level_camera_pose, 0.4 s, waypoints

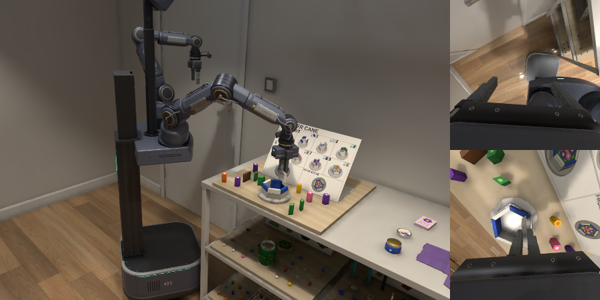R 286 641 1421, 0 100 0, 94 0 34, 9. L -164 376 2118, 0 100 0, 31 0 -95, 110. Base. Camera 776, 1 36 93, 100 -4 0
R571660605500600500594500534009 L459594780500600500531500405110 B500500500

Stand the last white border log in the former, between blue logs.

R575662604500600500595500530006
